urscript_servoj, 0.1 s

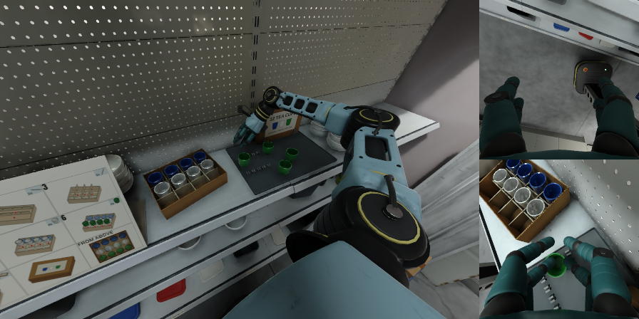R joints 95 79 -99 79 -56 68 -139, 525 -426 129, 33 49 -81, 68 -72 -16, 12, tips 18 -14 131, 19 14 131, -19 14 131, -19 -14 131. L joints 130 104 -121 120 -94 101 -72, 342 440 125, 0 0 -100, 0 -100 0, 112, tips 19 66 131, 19 -66 131, -19 -66 131, -19 66 131. Torso joints 788. Base. Head -42 43. Camera 114 -56 543, 54 -49 -69, -67 -74 0
servoj([1.6518, 1.3854, -1.7234, 1.3718, -0.9795, 1.1845, -2.4228]) # right
rq_move(227) # right
set_thumb([0.018, -0.014, 0.131]) # right
set_index([0.019, 0.014, 0.131]) # right
set_middle([-0.019, 0.014, 0.131]) # right
set_ring([-0.019, -0.014, 0.131]) # right
servoj([2.2649, 1.8096, -2.1134, 2.0944, -1.6341, 1.7641, -1.2484]) # left
rq_move(0) # left
set_thumb([0.019, 0.066, 0.131]) # left
set_index([0.019, -0.066, 0.131]) # left
set_middle([-0.019, -0.066, 0.131]) # left
set_ring([-0.019, 0.066, 0.131]) # left
set_torso([0.788])
set_base([0.000, 0.000, 0.0000])
set_head([-0.7329, 0.7561])

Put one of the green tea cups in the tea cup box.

servoj([1.5861, 1.3685, -1.7372, 1.3064, -0.9248, 1.1587, -2.5055]) # right
rq_move(228) # right
set_middle([-0.019, 0.013, 0.131]) # right
set_ring([-0.019, -0.015, 0.131]) # right
